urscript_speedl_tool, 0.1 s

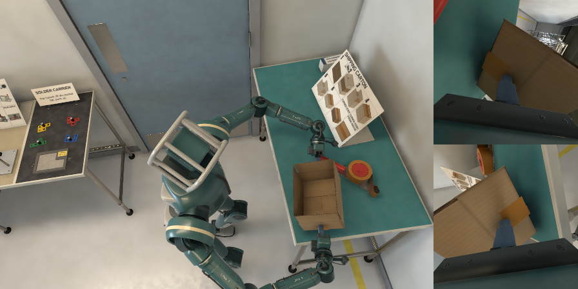R 293 1367 392, 14 41 90, -3 91 -41, 0. L 325 1368 665, -9 41 -91, -7 -91 -41, 0. Base. Camera 1468, -10 85 52, 99 11 0

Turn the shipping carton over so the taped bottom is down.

speedl(in_tool([0.006, 0.076, 0.031, 0.03, -0.34, 0.71]), a=5) # right
rq_move(254) # right
speedl(in_tool([0.007, -0.072, 0.040, 0.00, -0.31, -0.75]), a=5) # left
rq_move(255) # left
set_base([0.000, 0.000, 0.00])
